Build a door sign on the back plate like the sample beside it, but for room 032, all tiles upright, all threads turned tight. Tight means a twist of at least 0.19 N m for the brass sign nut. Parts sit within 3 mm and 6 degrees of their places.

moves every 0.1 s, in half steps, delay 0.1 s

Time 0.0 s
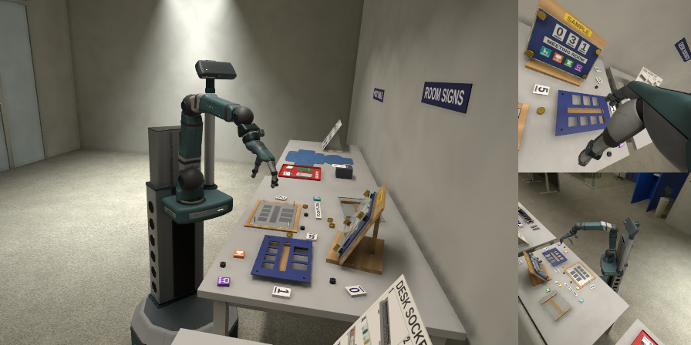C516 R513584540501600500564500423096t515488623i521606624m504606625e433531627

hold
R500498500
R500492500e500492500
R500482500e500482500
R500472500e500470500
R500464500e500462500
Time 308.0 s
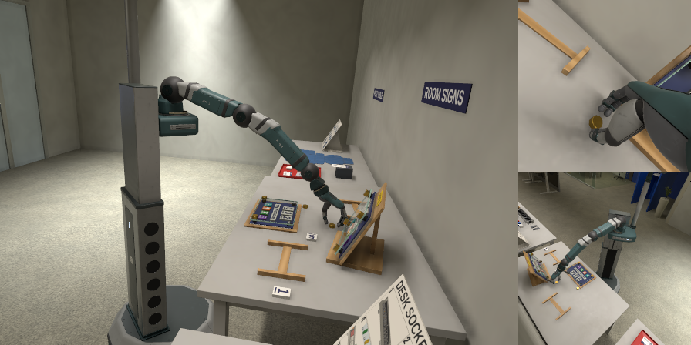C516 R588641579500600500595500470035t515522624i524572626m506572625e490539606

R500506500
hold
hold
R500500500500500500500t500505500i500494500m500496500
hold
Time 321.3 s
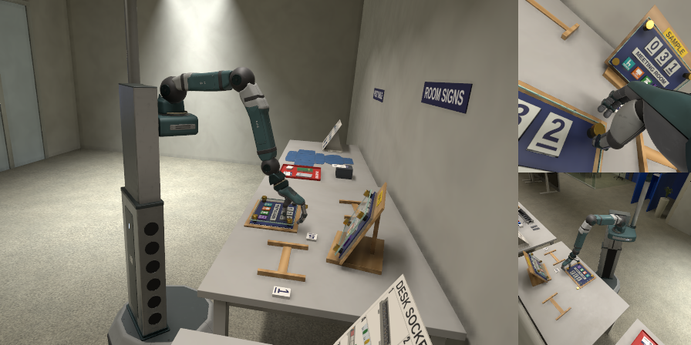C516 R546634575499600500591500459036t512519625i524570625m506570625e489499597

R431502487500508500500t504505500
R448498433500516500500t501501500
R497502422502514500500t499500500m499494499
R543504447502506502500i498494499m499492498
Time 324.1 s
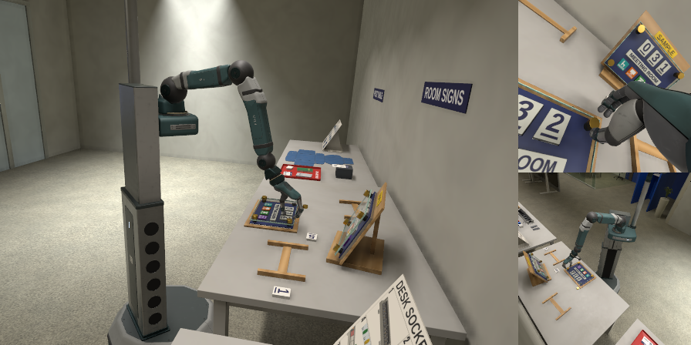C516 R542629572500600500590500456032t515523624i524570625m506571625e486494595

hold
B499500495
B496500485
B492500472
R498498498 B489500460
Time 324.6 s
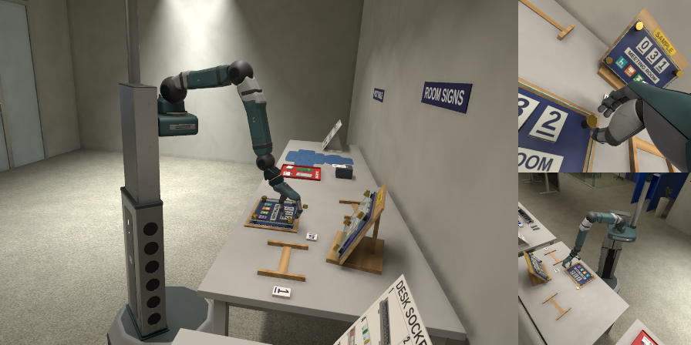C516 R539629567499600500589500454032t515523624i524570625m506571625e484494592

R497498495 B486501448
B483501438
B481501429
B479502422
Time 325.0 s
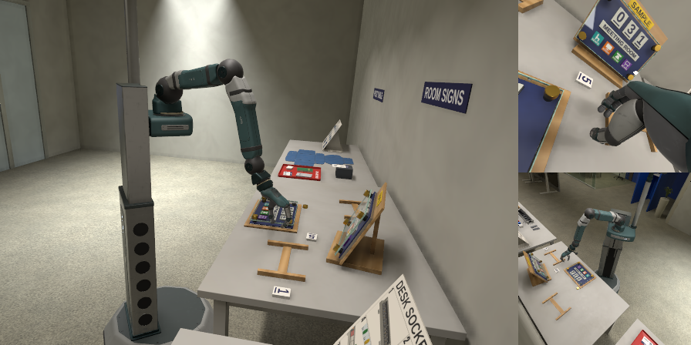C516 R524629543499600500581500441032t515523624i524570625m506571625e473494576

R498500498 B477502415
B475503410
B475503406
B475503405
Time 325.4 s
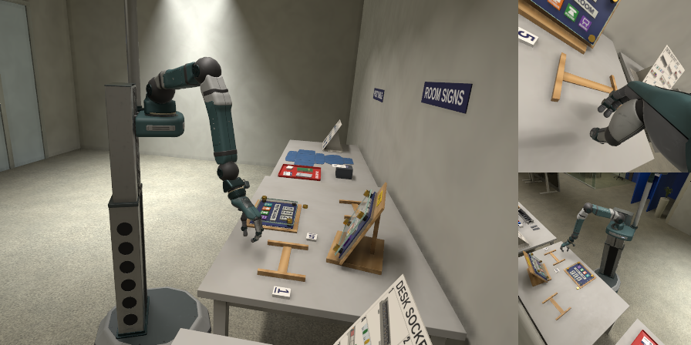C516 R494629512499600500565501424032t515523624i524570625m506571625e452494556

B475503408
B474503410
B475503414
B477503420
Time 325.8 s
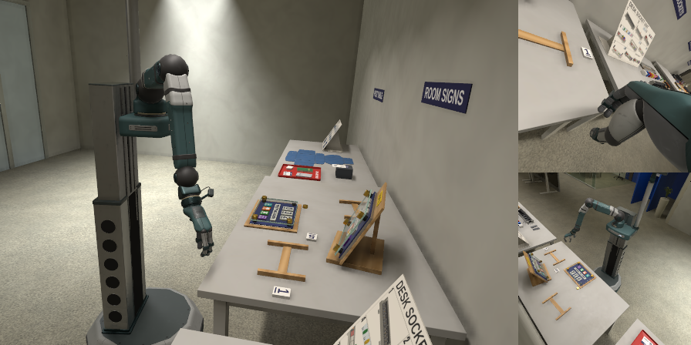C516 R456629488499600500545501411032t515523624i524570625m506571625e425494541

B480503428
R504500501500500500500 B482502437
B484502446
R500500502 B487502457
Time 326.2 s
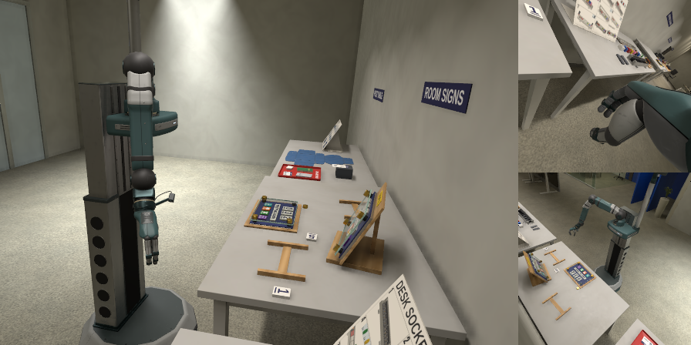C516 R424629476500600501528501404032t515523624i524570625m506571625e404494533

R500500502 B490502467
B493501480
B497501491
R502500500 B503501497
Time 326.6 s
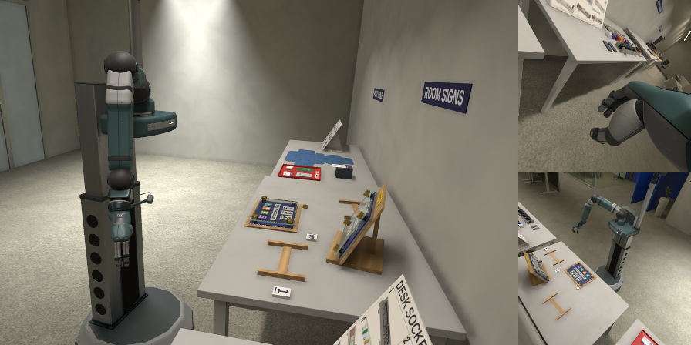C516 R411629474500600500521500402032t515523624i524570625m506571625e395494532

B512501496
B521501492
B531501486
B541501481
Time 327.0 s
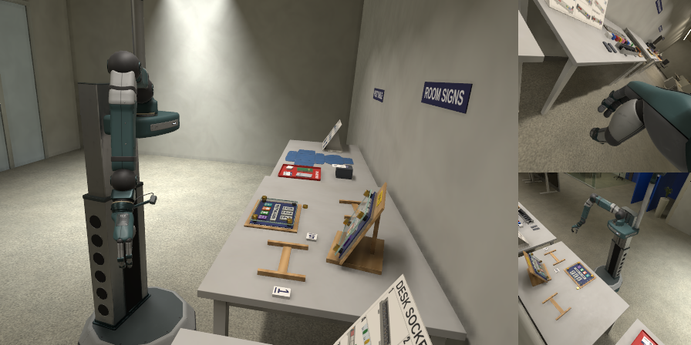C516 R417629471500600500520500402032t515523624i524570625m506571625e401494529

B549500476
B556500473
B562499470
R498500500 B568499469
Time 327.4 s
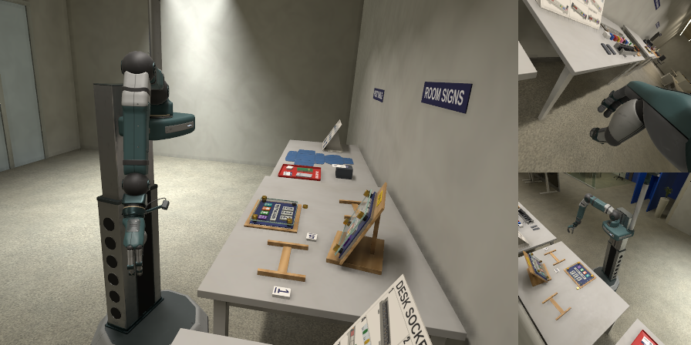C516 R428629461500600500514500401032t515523624i524570625m506571625e417494520

B571498467
B573498467
B574498467
B573498468
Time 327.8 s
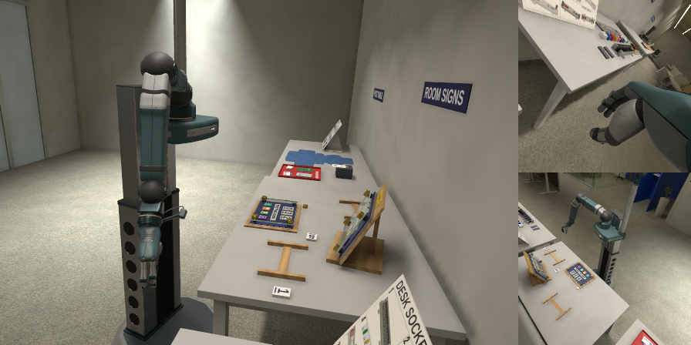C516 R443629446500600500505500400032t515523624i524570625m506571625e436494506

B571497468
B568497470
B563498474
R500500500 B556498478
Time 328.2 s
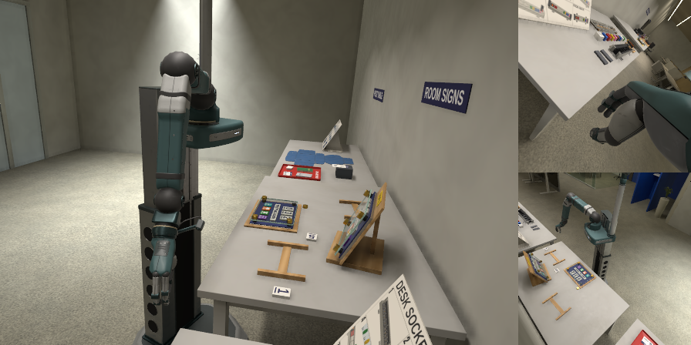C516 R455629431500600501497501400032t515523624i524570625m506571625e453494491

B549498480
B541498484
R500498502 B532499489
B522499493
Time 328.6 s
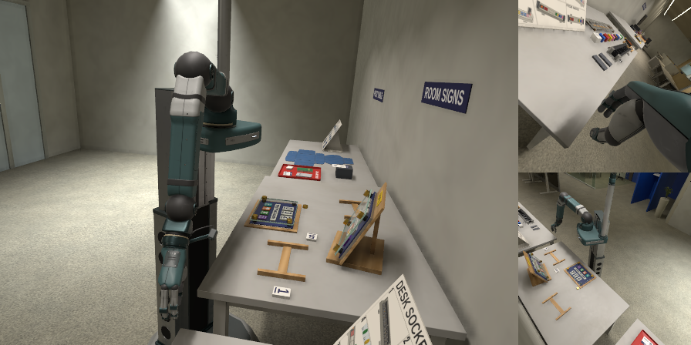C516 R462629421500600501492501400032t515523624i524570625m506571625e463494481

B512499497
hold
hold
R500500500
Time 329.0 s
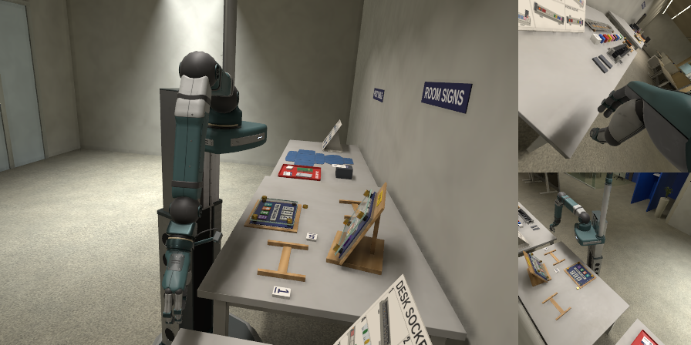C516 R464629419500600501491501400032t515523624i524570625m506571625e465494480

hold
hold
hold
hold
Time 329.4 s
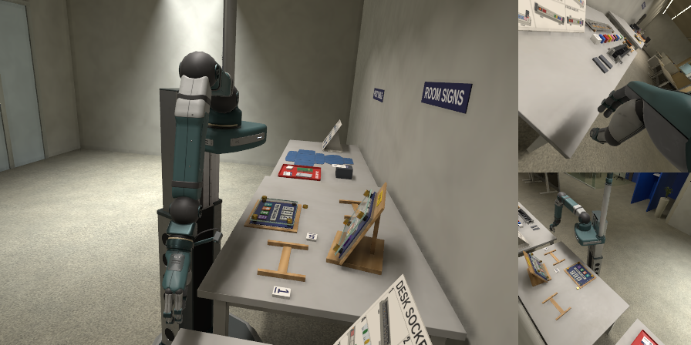C516 R464629419500600501492501400032t515523624i524570625m506571625e465494480

R514500525499492504500t500498500i500502500m500502500 B500500500
R531498551497484507500
R549498575496478509500
R560498589496474509500i500501500
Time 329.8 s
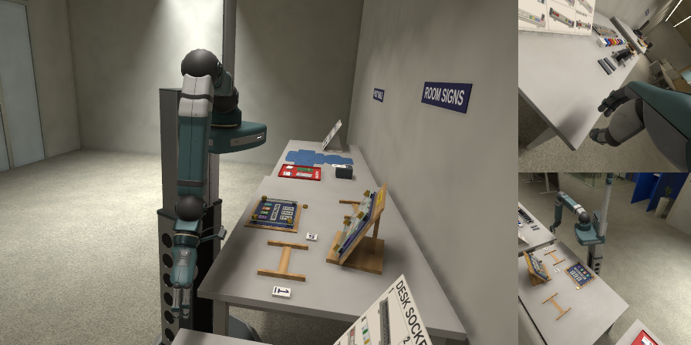C516 R469629428496600499501499400035t515522624i524572625m506572625e468491480

R567500596496472509500
R571500595496472509500
R571502595497472507500
R569502597497472506500
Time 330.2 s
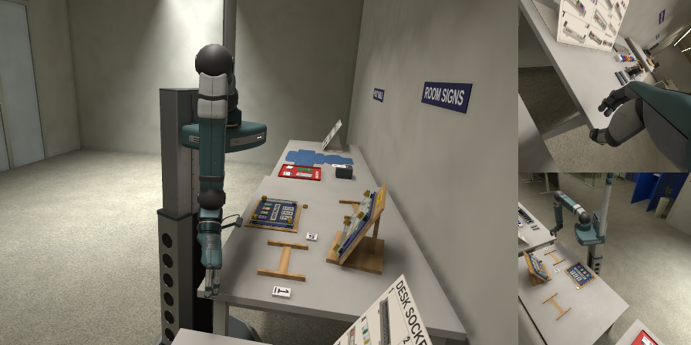C516 R482629447490599494521496402036t515522624i524572625m506573625e478489481

R566502600497472506500
R564502602497472504500
R562504603499472504500
R557504605500472502500
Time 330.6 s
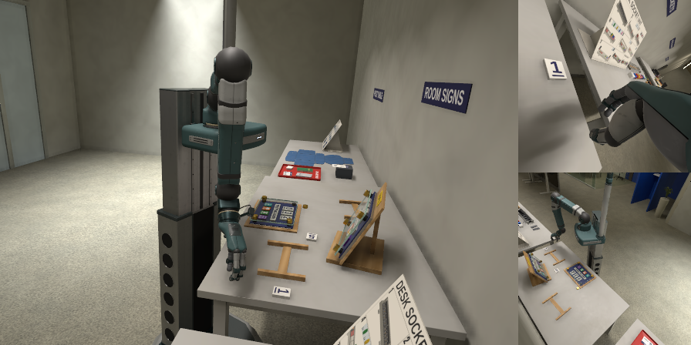C516 R495629468488599489540495408036t515522624i524572625m506573625e490491482

R553504606500472502500
R549502607498472502500
R548502609498468502500
R550500609500464502500
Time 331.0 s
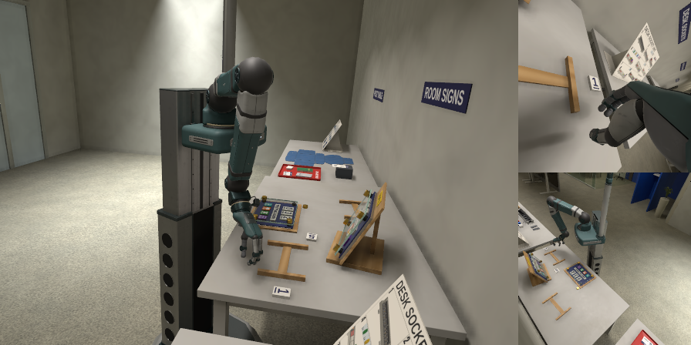C516 R505630489489598485558495419036t515522624i524572625m506573625e505498485

R552500610500462502500
R553496608500458502500
R557494607500452502500
R562490601500450502500
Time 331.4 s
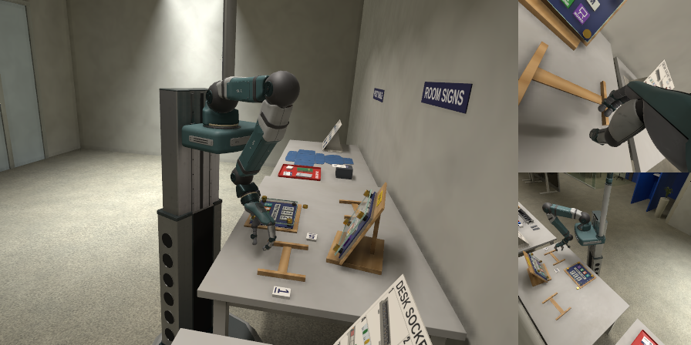C516 R515629511492598482580496440036t515522624i524572625m506573625e525504496

R564490600500446502500
R566488600500446502500
R569486599500446500500
R569484597500446500500
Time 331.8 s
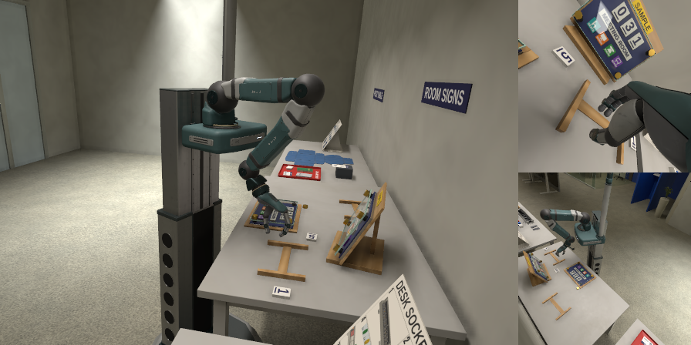C516 R528626530498598479596497474036t515522624i524572625m506573625e545503520

R569482597500448502500
R566482600500450502500
R562484603500452502500
R555486606500452502500
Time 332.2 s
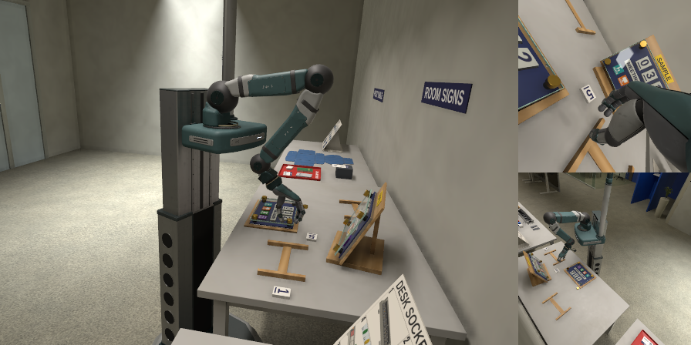C516 R542623550504598478600498510036t515522624i524572625m506573625e553494547

R551490607500454500500
R546494611500456500500
R539498613500458500500
R535502615500460500500
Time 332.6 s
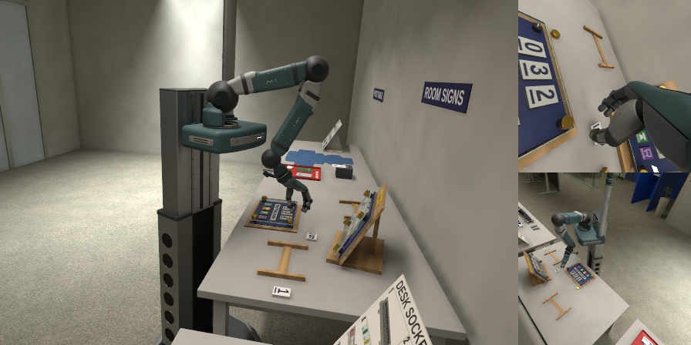C516 R551622572510597479592499540036t515522624i524572625m506573625e552487571

R531506616500462500500
R527510615498462500500
R524514617498464500500
R522518616498466500500
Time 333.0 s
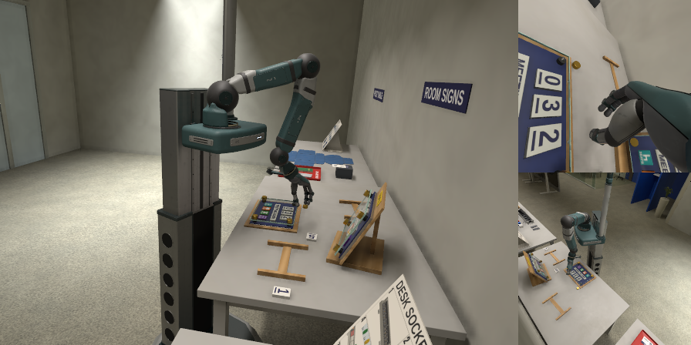C516 R558624595516597481578500563036t515522624i524572625m506573625e547485590

R521524614500470500500
R521528614500472498500
R521534612500474498500
R520536606498476498500
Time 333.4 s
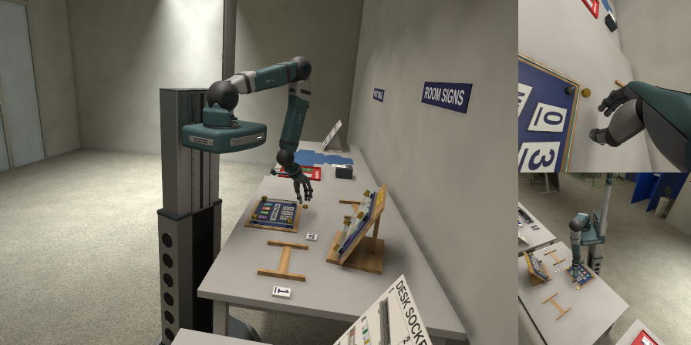C516 R563629618520597483563500577036t515522624i524572625m506573625e542489605

R518534587498482498500
R516528566500486498500
R509516538
R501506515
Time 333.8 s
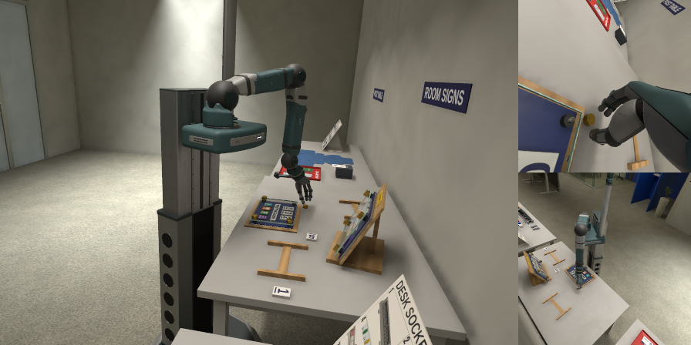C516 R566635631523596485555500583036t515522624i524572625m506573625e539495611

hold
hold
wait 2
R500512498502504502500
R501524496503508505500
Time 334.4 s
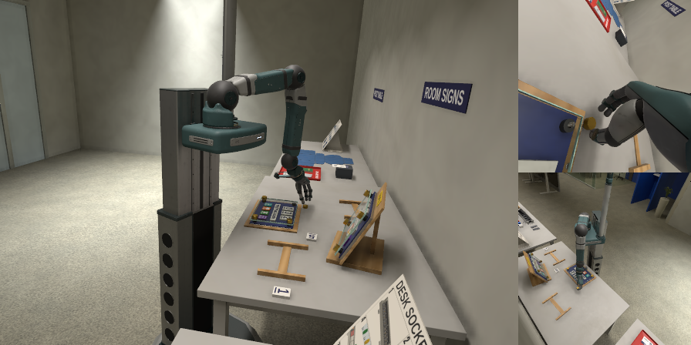C516 R566635632523596485555500583036t515522624i524572625m506573625e539496612

R501530496
R501528496502504502500
R500518498
hold
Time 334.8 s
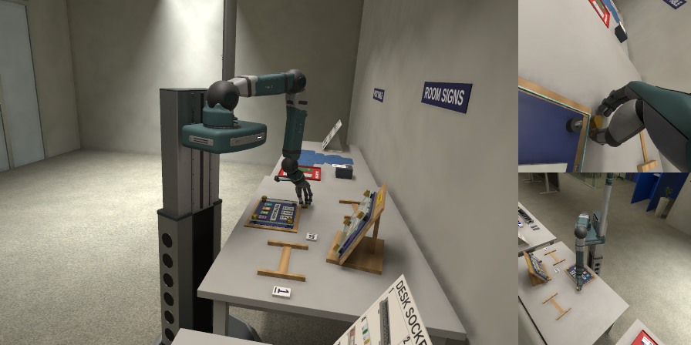C516 R566641631520597486559500581035t515522624i524572625m506573625e540501612

hold
Rt500505500i500496500m500495500
hold
Rm500495500
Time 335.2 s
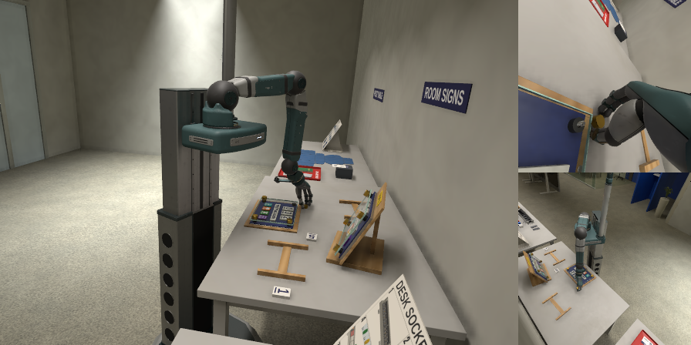C516 R566641631520597486559500581029t515525624i523570625m506569625e540501612

Rt500504500i500496500m500495500
Ri500496500m500495500
Rt500504500m500495500
Rt500504500i500496500m500495500
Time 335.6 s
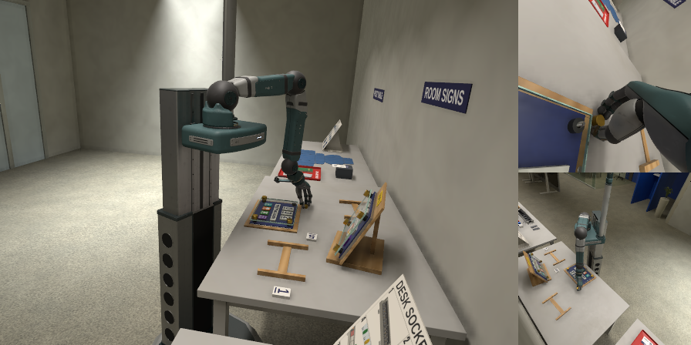C516 R566641632520597486559499581022t515528624i523567625m506564626e540501612

Rt500499500i500496500m500500499
Ri500496500
Ri500495500
Ri500495500
Ri500495500
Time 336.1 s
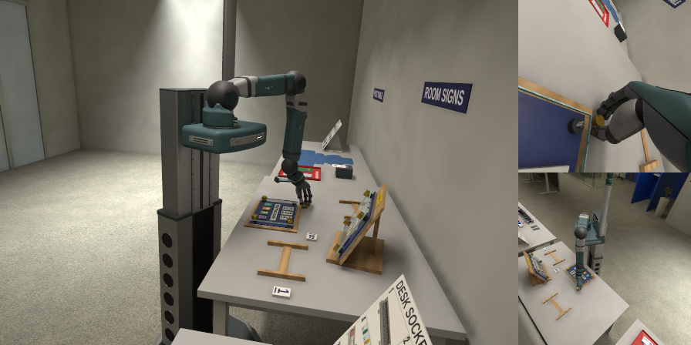C516 R567641632520597486559499581022t515527624i523563626m506564625e540501612

Rt500503499i500499499
Rt501508499i500497499m500498500
Rt501513497i499495498m500496499
Rt501512497i499494498m500495498
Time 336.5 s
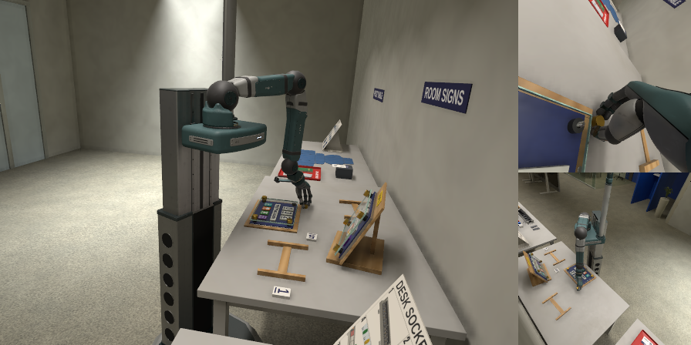C516 R566641631520597486559499581019t515529624i524562625m506564625e540501612

R498500498t501511497i499493498
R498482498
R496462497
R475450491500498500500t501507498i499495498m500497499
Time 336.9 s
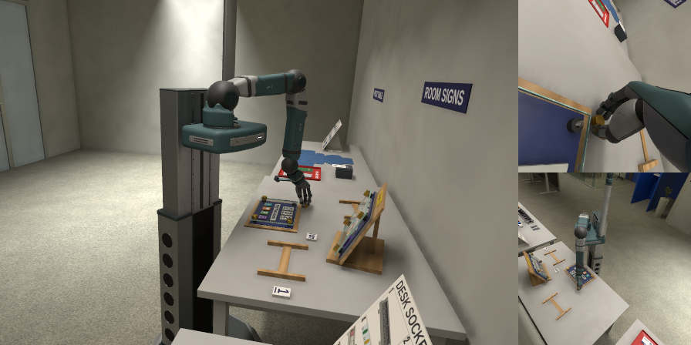C516 R566638631520597486559500581018t515530624i524562625m507563624e540497611

R452452485500494500500
R444466483t501509498i499494499
R454482485500496500500t501510498m499496499
R471494490t501511497i499493498
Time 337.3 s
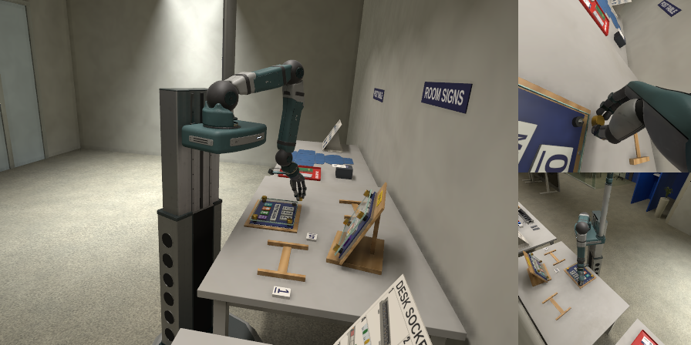C516 R556630628520597487556500583018t515529624i524562626m506563625e537490612

R491498496500498500500m500495498
Rt501512497
hold
R500500502
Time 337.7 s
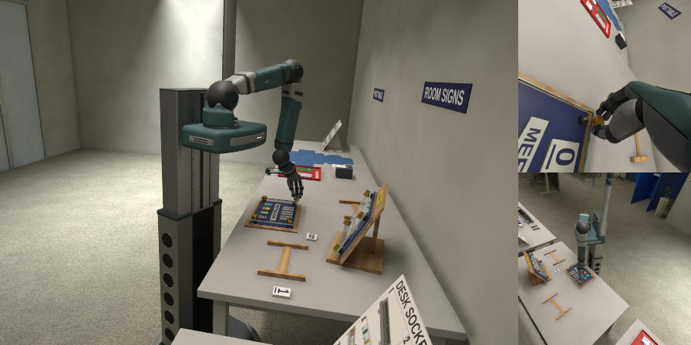C516 R555630628520597487556500583017t515530624i524562625m507563624e536490613

R493504507500498500500
R488510512500496500500
R488512510500496500500
R493512507
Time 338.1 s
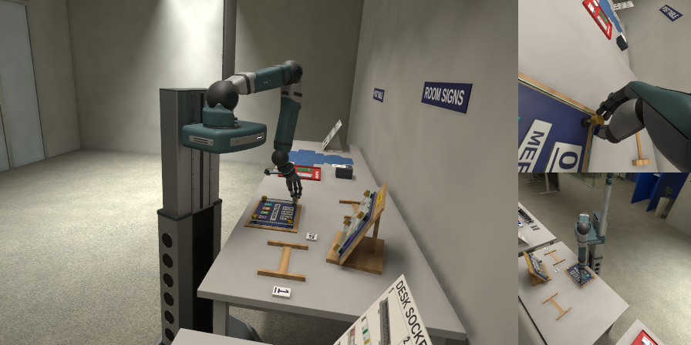C516 R553632629521597487554500584017t515530624i524562625m507563624e535492614

R498510502t501508498i499495499m499497499
R500506500
R500504498t502509498i499494499m500496499
R502504498t502510498i499493498
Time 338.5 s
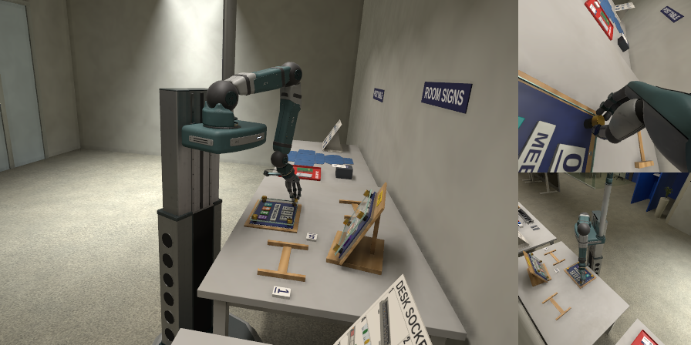C516 R553633630521597487554500584018t514530624i524562626m506563625e536493615

R502504500t502512497m500495498
R502504502
R499504504t503512497
R497504504500498500500
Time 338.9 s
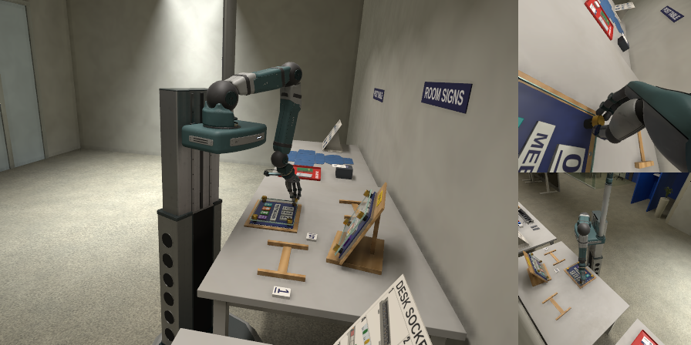C516 R553633630521597487554500584017t514529624i524561625m506562624e535493615

R496504499
R496504497
R499504496
R501504494500502502500
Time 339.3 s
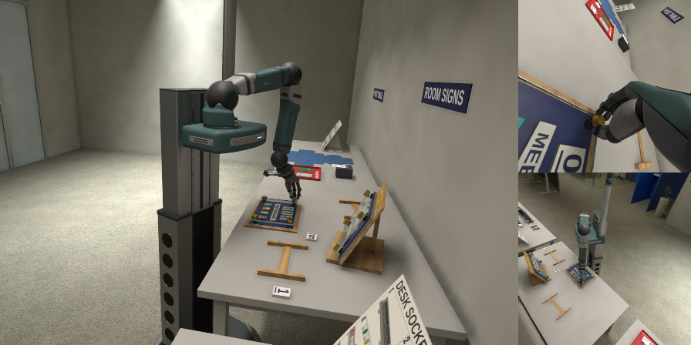C516 R553633630521597487553500585017t514530624i524561625m506563624e535493615

R501506496
R500506500
hold
R500506500
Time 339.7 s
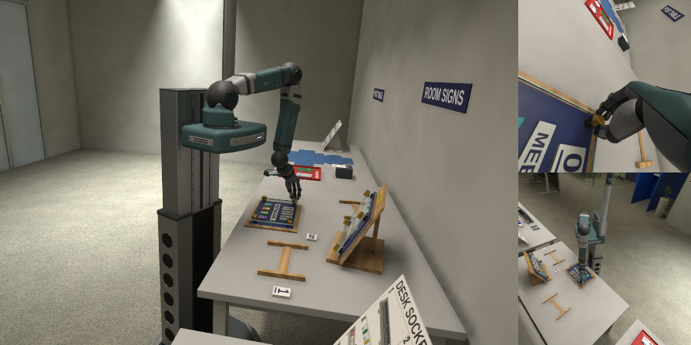C516 R553633630520597487554500584017t514530624i524561625m506563624e536493615

R500508500
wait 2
R503498496
R507492493500502500500
R514490490500504500500
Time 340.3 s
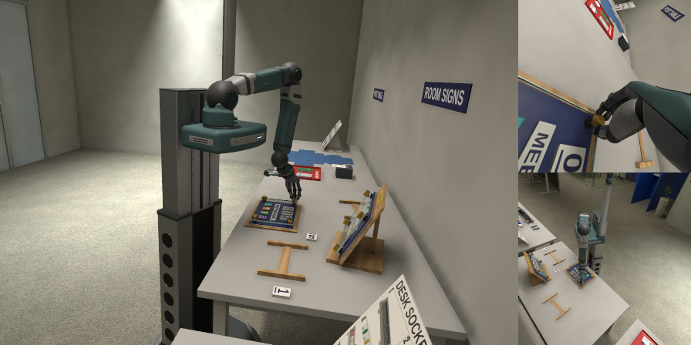C516 R553633629520597487554500584017t515530624i524561626m506562624e536492614

R516492489500504500500t503510498m500497500
R512496490500504500500t503508498i499494498m500498500
Rt502508498
hold
